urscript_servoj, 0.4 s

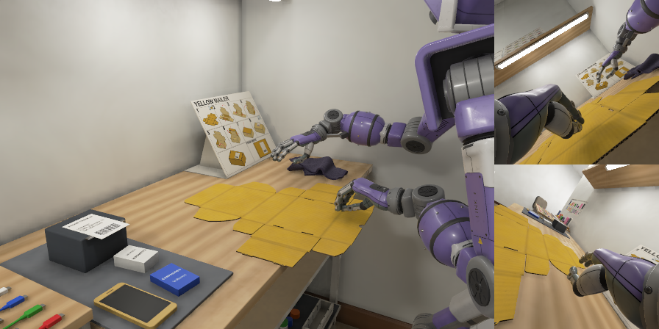R joints 57 40 -13 74 94 -66 -65, 584 -257 834, 21 32 -92, 51 77 39, 40, tips 39 67 103, 24 120 116, 4 124 119, -16 123 112. L joints 11 20 -60 125 -77 -54 72, 339 -28 817, 69 -12 -72, -71 12 -70, 0, tips 14 -43 123, 22 -51 126, 4 -50 125, -12 -51 122. Torso joints 397. Base. Camera 84 930 1214, 48 -83 -28, -86 -50 0
servoj([1.0022, 0.6933, -0.2347, 1.2833, 1.6391, -1.1572, -1.1397]) # right
rq_move(150) # right
set_thumb([0.039, 0.067, 0.103]) # right
set_index([0.024, 0.120, 0.116]) # right
set_middle([0.004, 0.124, 0.119]) # right
set_ring([-0.016, 0.123, 0.112]) # right
servoj([0.1928, 0.3474, -1.0395, 2.1847, -1.3524, -0.9393, 1.2518]) # left
rq_move(255) # left
set_thumb([0.014, -0.043, 0.123]) # left
set_index([0.022, -0.051, 0.126]) # left
set_middle([0.004, -0.050, 0.125]) # left
set_ring([-0.012, -0.051, 0.122]) # left
set_torso([0.397])
set_base([0.000, 0.000, 0.0000])

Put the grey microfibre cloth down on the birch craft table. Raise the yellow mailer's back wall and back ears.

rq_move(144) # right
set_thumb([0.041, 0.083, 0.085]) # right
set_index([0.026, 0.141, 0.100]) # right
set_middle([0.004, 0.141, 0.111]) # right
set_ring([-0.017, 0.138, 0.103]) # right
set_thumb([0.014, -0.044, 0.123]) # left
set_index([0.022, -0.050, 0.125]) # left
set_middle([0.004, -0.049, 0.125]) # left
set_ring([-0.012, -0.052, 0.122]) # left
